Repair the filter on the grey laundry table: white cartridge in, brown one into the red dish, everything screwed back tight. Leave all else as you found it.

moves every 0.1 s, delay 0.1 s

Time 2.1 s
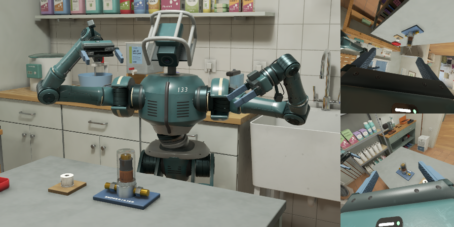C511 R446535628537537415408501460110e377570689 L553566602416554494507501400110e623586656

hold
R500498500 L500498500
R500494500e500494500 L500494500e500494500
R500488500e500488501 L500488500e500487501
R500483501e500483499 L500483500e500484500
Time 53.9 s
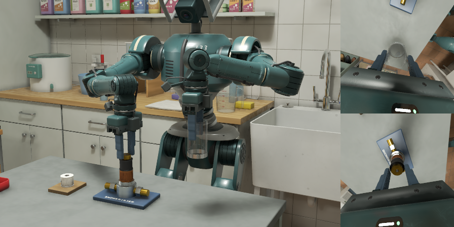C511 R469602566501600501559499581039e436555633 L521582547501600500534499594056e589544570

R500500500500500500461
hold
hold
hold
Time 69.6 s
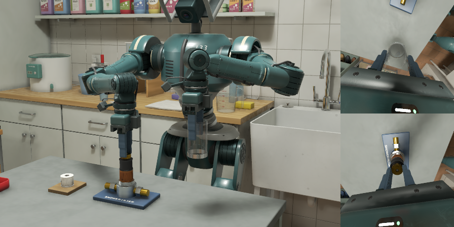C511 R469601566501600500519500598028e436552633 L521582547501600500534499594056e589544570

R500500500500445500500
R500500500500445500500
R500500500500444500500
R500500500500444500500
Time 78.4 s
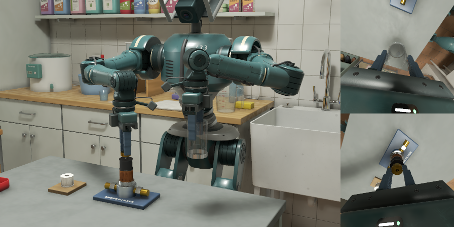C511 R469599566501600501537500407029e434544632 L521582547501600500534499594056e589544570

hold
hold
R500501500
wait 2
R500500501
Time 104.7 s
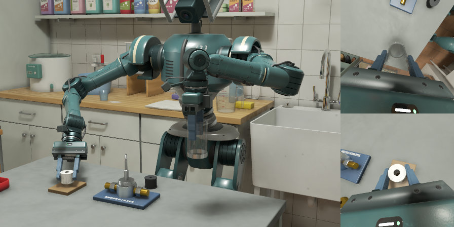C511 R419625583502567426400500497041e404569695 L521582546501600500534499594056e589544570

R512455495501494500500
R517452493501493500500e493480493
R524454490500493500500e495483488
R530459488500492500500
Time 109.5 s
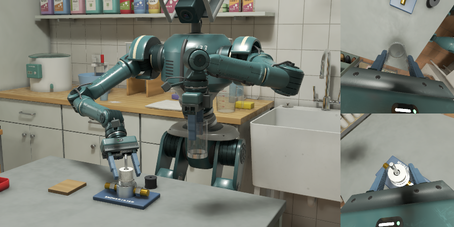C511 R471617562530567432409500460060e416575664 L521582547501600500534499594056e589544570

R498495505
R496488511500499500500
R494481519500497500500
R499483527500495500506e484486519
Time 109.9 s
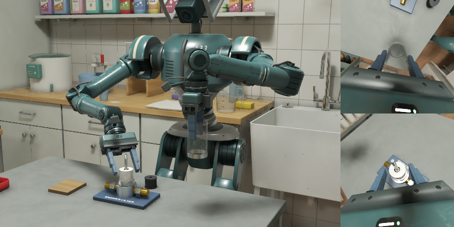C511 R469612567531567433409500458060e412572668 L521582546501600500534499594056e589544570

R509494534500491500500
R519506537500490500500
R525516537500490500500
R526519533500491500500
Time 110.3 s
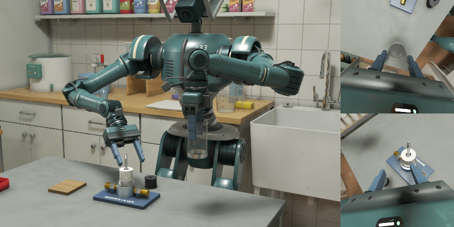C511 R476613583540567437416500446066e408571677 L521582547501600500534499594056e589544570

R523517529500492500500
R519513523500494499500
R512509516500496499500e500503506
R506505508500498500500e499500502
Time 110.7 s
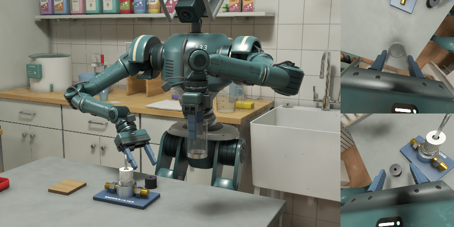C511 R483618593546567441421500439066e408574681 L521582547501600500534499594056e589544570

R502502503
hold
hold
R502504498
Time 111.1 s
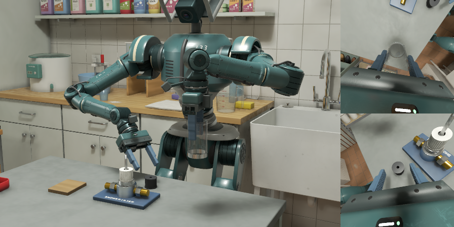C511 R484619594546567441421500438066e408574682 L521582547501600500534499594056e589544570

R504509495
R506516492
R508522490
R508523490
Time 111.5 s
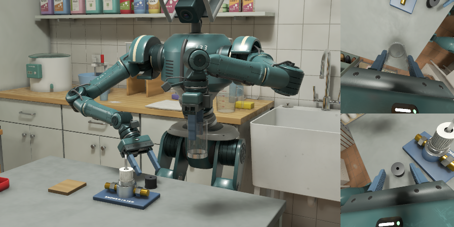C511 R486624591546567441421500438066e410577680 L521582547501600500534499594056e589544570

R507520491
R505513493
R503508496
hold
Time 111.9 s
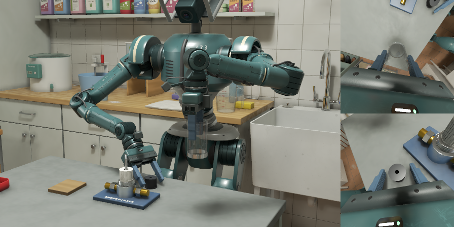C511 R489632588546567441421500438066e415582676 L521582546501600500534499594056e589544570

hold
R500500500500500500495
R500500500
R501500500500500500495
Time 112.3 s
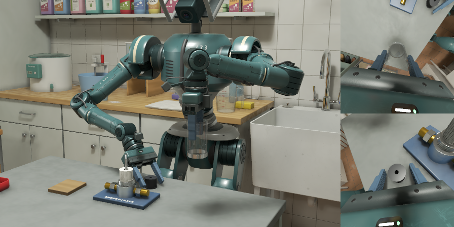C511 R489632588546567441421500438061e415582676 L521582547501600500534499594056e589544570

R500499500500500500495
R500499500500500500495
R500500500500500500495
R500500500500500500495
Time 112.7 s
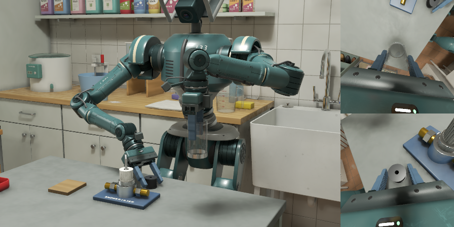C511 R489632588546567441421500438051e415582676 L521582547501600500534499594056e589544570

R500500500500500500495
R500500500500500500495
R500500500500500500495
R500500500500500500495
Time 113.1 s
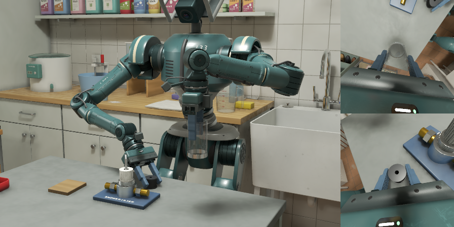C511 R489632588546567441421500438041e415582676 L521582547501600500534499594056e589544570

R500500500500500500495
hold
R500500500500500500495
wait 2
R500494500
R500487500
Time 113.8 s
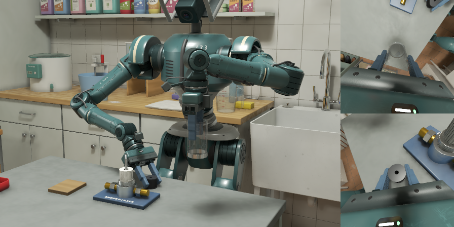C511 R489632588546567442421500438040e415582676 L521582547501600500534499594056e589544570

R499475499500502500500e494490497
R497464497500504500500
R497455495500505500500
R497452495500505500500
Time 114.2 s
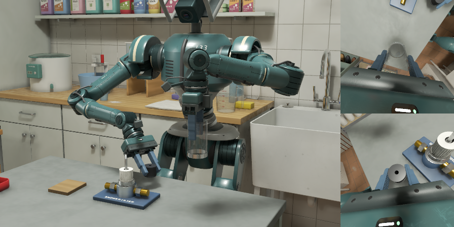C511 R488620587544567440419500441040e413579675 L521582547501600500534499594056e589544570

R496450494500506500500
R493451492500506500500e494481487
R487458483500507500500e495480484
R480468473500507500500
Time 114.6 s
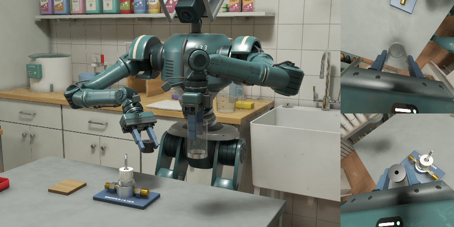C511 R485597582537567436413500450040e410570669 L521582547501600500534499594056e589544570

R475481465500506500500
R471492462499506500500
R474499467499505500500
R480502474499504500500
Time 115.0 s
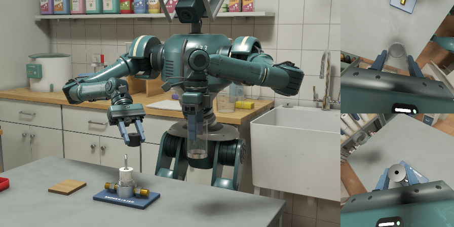C511 R475592569532567433410500457040e411567665 L521582546501600500534499594056e589544570

R488506484
R495509493500501500500
R498507498
hold
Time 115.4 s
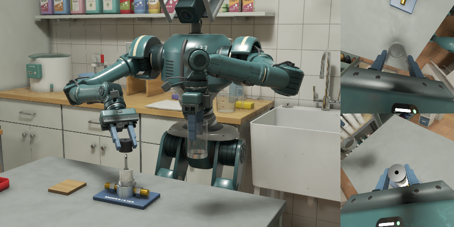C511 R470594562530567432409500459040e412567662 L521582547501600500534499594056e589544570

hold
hold
R500503501
R501506501
R501507500
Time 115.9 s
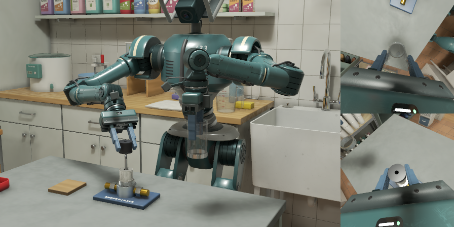C511 R470596563530567432409500459040e413568663 L521582547501600500534499594056e589544570

R500506500
R500504500
hold
hold
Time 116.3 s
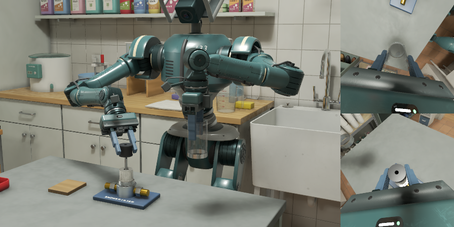C511 R471598563530567432409500459040e413569663 L521582547501600500534499594056e589544570

hold
R500506500
R500514500
R500520500
R500522500
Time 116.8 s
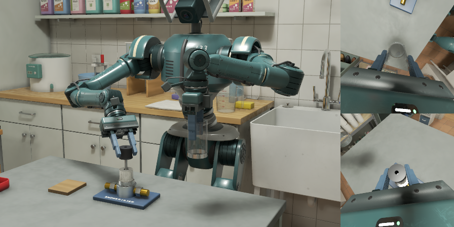C511 R471601562530567432409500459040e413570663 L521582547501600500534499594056e589544570

R500518501e502504502
R500511501
R500504500
hold
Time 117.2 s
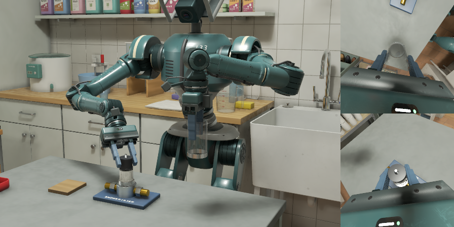C511 R471608563530566432409500460040e414572664 L521582547501600500534499594056e589544570

R500500500
hold
R500500500500500500520
hold
hold
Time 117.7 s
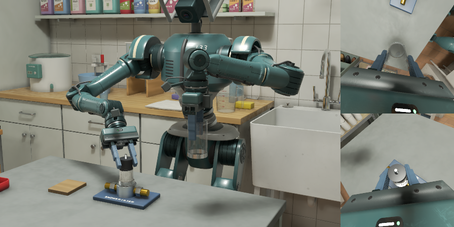C511 R471608563530567432409500459048e414572664 L521582547501600500534499594056e589544570

hold
R500499501
R498495504
R496491508
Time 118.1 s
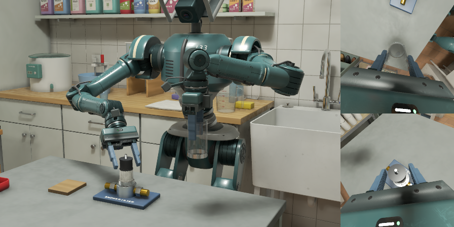C511 R471608563530567432409500459060e414572664 L521582546501600500534499594056e589544570

R495486513502497503500
R493483519505495507495
R494487525507493510500
R496495528508491512495
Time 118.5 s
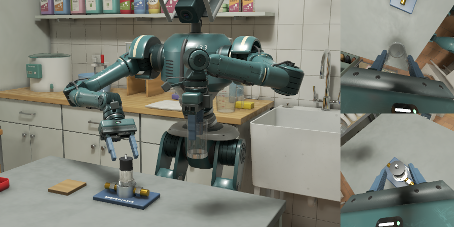C511 R468603568529570435410497456056e411568667 L521582546501600500534499594056e589544570

R498501524509490512500
R499504518509489510497
R500507517510489510500
R501509518510489510500
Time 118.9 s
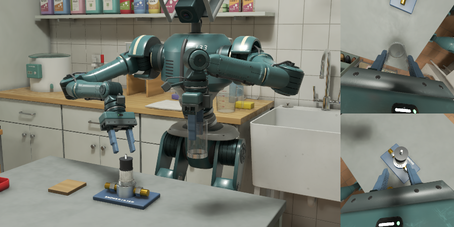C511 R467602579525582448419488442048e408562667 L521582547501600500534499594056e589544570

R502511520510489510500
R501512521510488510500
R500512520510488510500
R500511517509489509500
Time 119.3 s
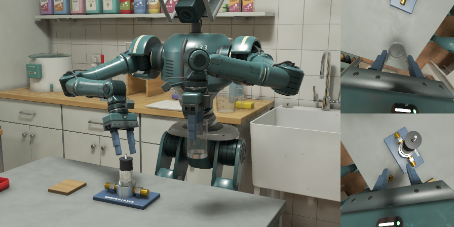C511 R467607588518593467435486426048e408558663 L521582547501600500534499594056e589544570

R500512516509489509500
R500514516510489509500
R500520516511488508500
R500525516511488507500
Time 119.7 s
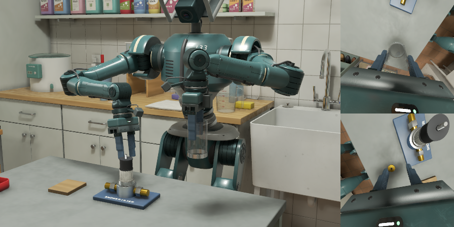C511 R467612595510598481448489415048e410558660 L521582547501600500534499594056e589544570

R500527513510489506500
R500525508509490505500
R500518504507493503500
R500510502504496502500
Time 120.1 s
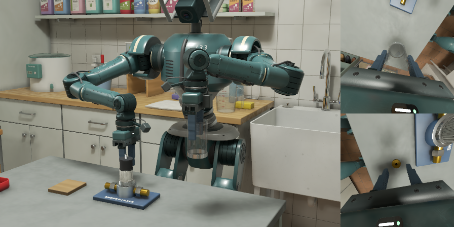C511 R467623600502600497464498407048e414560656 L521582547501600500534499594056e589544570

R500504500501498501500
R500501500
R500500500500500500500
hold
hold
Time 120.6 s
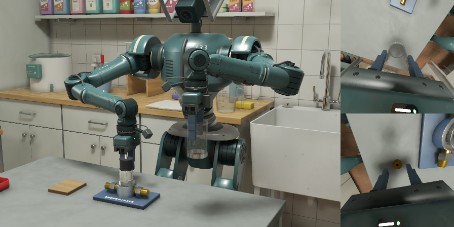C511 R467626601501600501468501405048e415561654 L521582547501600500534499594056e589544570

R500504499
R500510499
R500515500
R500518500
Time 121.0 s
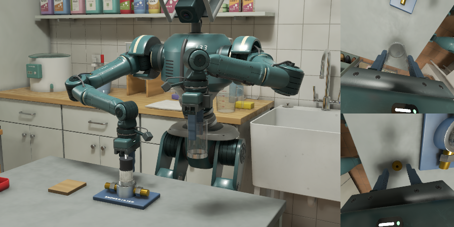C511 R467629600501600501468501405048e415562654 L521582547501600500534499594056e589544570

R500515500
R500509500
R500504500
hold
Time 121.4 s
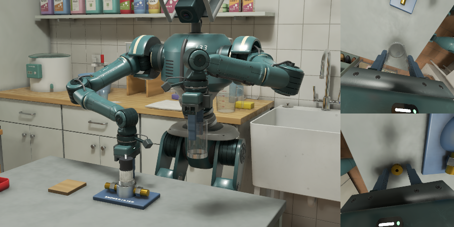C511 R467634600501600501468501405048e417565654 L521582547501600500534499594056e589544570

hold
R500500500500500500460
R500500500500500500460
R500500500500500500460
R500500500500500500465
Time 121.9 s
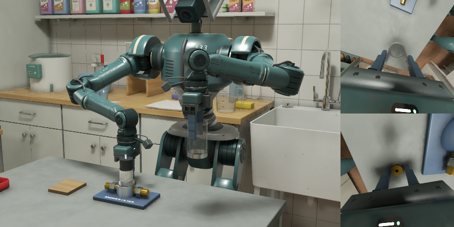C511 R467635600501600501468501405030e417565654 L521582547501600500534499594056e589544570

hold
hold
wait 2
R500494500
R500487500500499500500
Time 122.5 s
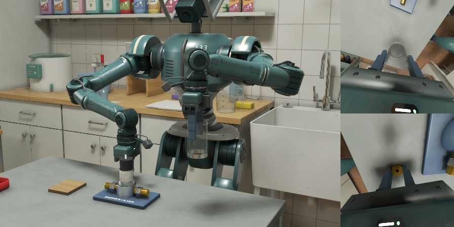C511 R467634600501600501468501405028e416564654 L521582547501600500534499594056e589544570

R500481499500494500500
R500478498500489500500
R500475497500485500500
R500473497500483500500
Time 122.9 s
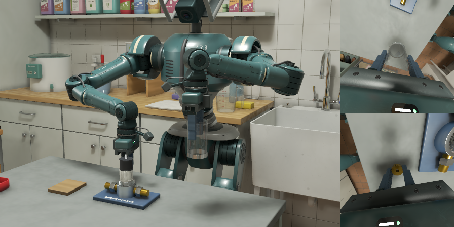C511 R467627600501600500477501403028e415561654 L521582547501600500534499594056e589544570

R500473497500482500500
R500473498500482500500
R501473497500483500500
R500473497500483500500
